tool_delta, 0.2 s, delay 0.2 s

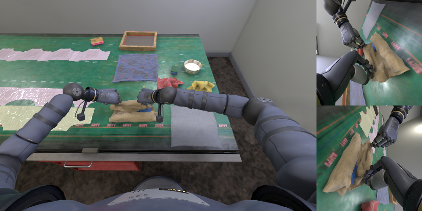R -69 578 425, -3 89 45, -98 -11 14, 0, tips 17 32 124, 24 45 124, 5 42 123, -10 43 56, -22 42 51. L -226 569 415, 4 90 44, -100 5 -1, 0, tips 16 -33 123, 24 -45 124, 6 -42 122, -10 -43 56, -22 -42 51. Base. Head 0 55. Camera 1501, 0 82 57, 100 0 0

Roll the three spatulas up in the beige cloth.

R503500499499497500500t500518493i497493497m500495497r500500500l500500500 L504499497500496500500t501484494i497507497m499505497r500500500l500500500 B500500500
